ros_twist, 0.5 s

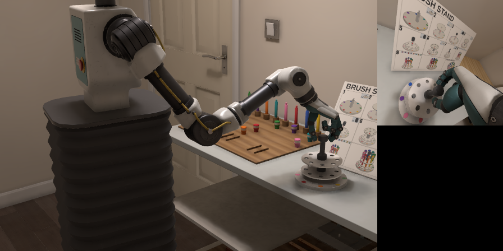R 573 -322 151, 0 0 -100, 91 -41 0, 35, tips 15 22 124, 23 71 125, 6 72 125, -10 41 63, -22 40 57. Base. Camera -415 -1450 691, 40 86 -32, 90 -43 -3

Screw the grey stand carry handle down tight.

twist: {linear: {x: 0.001, y: 0.000, z: 0.000}, angular: {x: 0.00, y: -0.02, z: 2.06}}
gripper: {position: 0.035}
thumb: {thumb_x: 0.000, thumb_y: 0.000, thumb_z: 0.000}
index: {index_x: 0.000, index_y: 0.000, index_z: 0.000}
middle: {middle_x: 0.000, middle_y: 0.000, middle_z: 0.000}
ring: {ring_x: 0.001, ring_y: 0.000, ring_z: 0.004}
little: {little_x: 0.000, little_y: 0.000, little_z: 0.000}
cmd_vel: {linear: {x: 0.000, y: 0.000}, angular: {z: 0.000}}
